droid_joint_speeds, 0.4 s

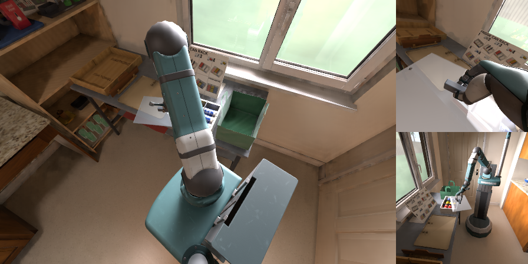R joints 32 40 125 -28 35, 514 -251 1002, 33 20 -92, 51 -86 0, 12, tips 15 34 124, 21 61 125, 5 61 124. Torso joints 805. Base. Head -52 58. Camera -18 118 1742, 32 -42 -85, -79 -61 0

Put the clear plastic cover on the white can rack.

[0.22, 0.02, -0.03, 0.00, -0.02, 1.00, 0.000, 0.000, 0.000, 0.000, 0.000, 0.000, 0.000, 0.000, 0.000, 0.000, 0.000, 0.000, 0.000, 0.00, 0.00]
